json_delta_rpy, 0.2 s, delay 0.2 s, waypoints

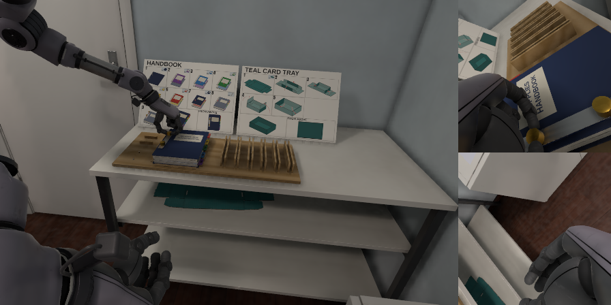R 273 -207 183, 37 90 -23, 26 -34 -91, 16, tips 15 31 124, 22 62 125, 5 62 125, -12 63 122, -31 63 109. L 314 453 54, 0 1 -100, -99 15 0, 5, tips 15 -31 108, 22 -58 109, 5 -45 63, -12 -42 56, -28 -39 51. Base. Camera 297 -485 491, 23 85 -48, 97 -23 5

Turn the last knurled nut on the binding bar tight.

{"right": {"position": {"x": -0.2, "y": 0.4, "z": -0.3}, "rotation": {"roll": 0.5, "pitch": -0.2, "yaw": 0.0}, "thumb": {"thumb_x": 0.4, "thumb_y": -0.1, "thumb_z": 0.1}, "index": {"index_x": 0.3, "index_y": 0.7, "index_z": 0.0}, "middle": {"middle_x": 0.0, "middle_y": 0.2, "middle_z": 0.6}, "ring": {"ring_x": -0.2, "ring_y": 0.1, "ring_z": 0.1}, "little": {"little_x": 0.3, "little_y": 0.1, "little_z": 0.0}}, "left": {"position": {"x": 0.7, "y": -1.9, "z": 0.8}, "rotation": {"roll": -0.4, "pitch": 0.2, "yaw": -41.5}, "grip": 0.00, "thumb": {"thumb_x": 2.0, "thumb_y": -11.1, "thumb_z": -4.4}, "index": {"index_x": -1.0, "index_y": 10.0, "index_z": -5.4}, "middle": {"middle_x": 0.0, "middle_y": 0.9, "middle_z": 0.4}, "ring": {"ring_x": 0.1, "ring_y": 0.0, "ring_z": -0.1}, "little": {"little_x": 0.2, "little_y": -0.1, "little_z": -0.1}}, "base": {"forward": 0.0, "left": 0.2, "turn_left": 0.0}}
